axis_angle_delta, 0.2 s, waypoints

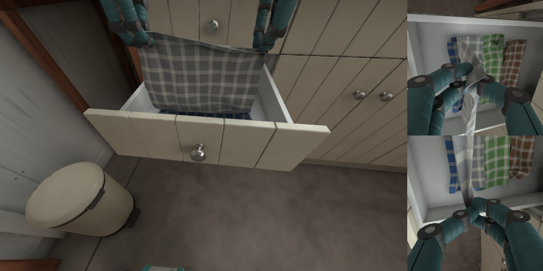R 473 -66 824, 28 0 -96, 96 2 28, 0, tips 0 -4 146, 12 4 148, -12 1 145. L 470 161 825, 28 0 -96, 96 0 28, 0, tips 0 0 144, 12 -11 145, -12 -4 146. Base. Head 7 49. Camera 172 9 896, 66 8 -75, 12 -99 0

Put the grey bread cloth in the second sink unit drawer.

right position: -1.7 0.0 -1.9; rotation: -0.12 0.99 -0.02 1.2; thumb: 0.0 3.3 -2.5; index: 0.0 -3.1 -1.9; middle: 0.0 -2.3 -1.5
left position: -1.6 -0.1 -1.9; rotation: 0.04 1.00 0.09 1.5; gripper: 0.0; thumb: 0.0 -2.9 -2.2; index: 0.0 2.0 -1.0; middle: 0.0 2.4 -1.5
head: -0.1 -0.6
